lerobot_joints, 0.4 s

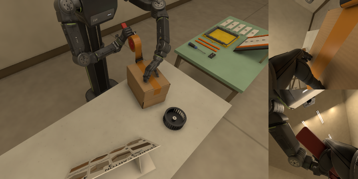R joints 23 14 -92 102 52 69 -17, 276 142 348, 41 84 34, 22 -45 86, 0, tips -8 19 100, 16 25 66, 6 24 66, -7 22 65, -16 24 66. L joints 82 16 -109 62 -46 36 82, 602 -19 201, 40 -15 -90, 33 94 -1, 81, tips 10 10 103, 15 -90 104, 3 -88 105, -10 -89 102, -23 -87 86. Torso joints 882. Base. Camera 963 -576 893, -42 46 -78, 71 70 4
{"right_j1.pos": 22.7, "right_j2.pos": 14.2, "right_j3.pos": -91.6, "right_j4.pos": 102.0, "right_j5.pos": 52.3, "right_j6.pos": 69.0, "right_j7.pos": -17.3, "right_grip.pos": 0, "right_thumb_x.pos": -7.6, "right_thumb_y.pos": 19.2, "right_thumb_z.pos": 100.3, "right_index_x.pos": 16.1, "right_index_y.pos": 25.4, "right_index_z.pos": 66.2, "right_middle_x.pos": 5.5, "right_middle_y.pos": 24.4, "right_middle_z.pos": 66.0, "right_ring_x.pos": -7.0, "right_ring_y.pos": 22.1, "right_ring_z.pos": 65.2, "right_little_x.pos": -16.2, "right_little_y.pos": 24.3, "right_little_z.pos": 65.7, "left_j1.pos": 82.3, "left_j2.pos": 16.5, "left_j3.pos": -108.8, "left_j4.pos": 62.3, "left_j5.pos": -45.8, "left_j6.pos": 36.2, "left_j7.pos": 81.7, "left_grip.pos": 100, "left_thumb_x.pos": 9.9, "left_thumb_y.pos": 9.5, "left_thumb_z.pos": 103.2, "left_index_x.pos": 14.5, "left_index_y.pos": -89.8, "left_index_z.pos": 103.7, "left_middle_x.pos": 2.9, "left_middle_y.pos": -88.1, "left_middle_z.pos": 105.5, "left_ring_x.pos": -10.2, "left_ring_y.pos": -88.9, "left_ring_z.pos": 102.0, "left_little_x.pos": -23.3, "left_little_y.pos": -86.9, "left_little_z.pos": 86.3, "t1.pos": 881.6, "forward.pos": 0.0, "left.pos": 0.0, "turn_left.pos": 0.0}

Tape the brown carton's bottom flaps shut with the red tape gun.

{"right_j1.pos": 22.1, "right_j2.pos": 13.9, "right_j3.pos": -91.7, "right_j4.pos": 101.4, "right_j5.pos": 52.1, "right_j6.pos": 69.0, "right_j7.pos": -17.1, "right_grip.pos": 0, "right_thumb_x.pos": -7.4, "right_thumb_y.pos": 23.2, "right_thumb_z.pos": 100.2, "right_index_x.pos": 16.1, "right_index_y.pos": 25.2, "right_index_z.pos": 61.3, "right_middle_x.pos": 5.2, "right_middle_y.pos": 24.9, "right_middle_z.pos": 61.0, "right_ring_x.pos": -7.1, "right_ring_y.pos": 22.1, "right_ring_z.pos": 60.2, "right_little_x.pos": -13.3, "right_little_y.pos": 22.8, "right_little_z.pos": 59.3, "left_j1.pos": 81.5, "left_j2.pos": 15.5, "left_j3.pos": -109.0, "left_j4.pos": 60.4, "left_j5.pos": -46.0, "left_j6.pos": 36.6, "left_j7.pos": 81.1, "left_grip.pos": 87, "left_thumb_x.pos": 13.4, "left_thumb_y.pos": 3.5, "left_thumb_z.pos": 105.4, "left_index_x.pos": 18.1, "left_index_y.pos": -84.3, "left_index_z.pos": 105.7, "left_middle_x.pos": 2.9, "left_middle_y.pos": -86.1, "left_middle_z.pos": 105.5, "left_ring_x.pos": -10.2, "left_ring_y.pos": -88.9, "left_ring_z.pos": 102.1, "left_little_x.pos": -23.2, "left_little_y.pos": -87.1, "left_little_z.pos": 86.3, "t1.pos": 880.8, "forward.pos": 0.1, "left.pos": 0.0, "turn_left.pos": 0.0}
